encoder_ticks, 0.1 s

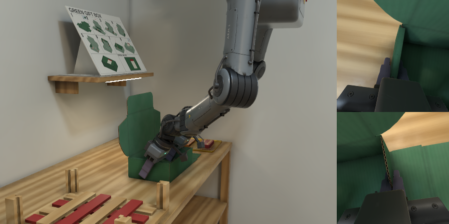R joints 13 27 -72 81 12 -49 65, 400 -119 820, 50 1 -87, 0 -100 -1, 6. L joints -4 15 -47 81 26 -47 28, 393 122 826, 50 5 -87, 3 -100 -5, 15. Torso joints 655. Base. Camera -161 1187 1241, 40 -90 -16, -92 -40 1
2201,2357,1228,2970,2184,1487,2785,6,2005,2216,1513,2975,2341,1509,2368,15,655,0,0,2048

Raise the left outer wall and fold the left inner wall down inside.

2199,2360,1227,2977,2188,1484,2783,21,1998,2217,1540,2972,2293,1531,2388,6,654,0,0,2048
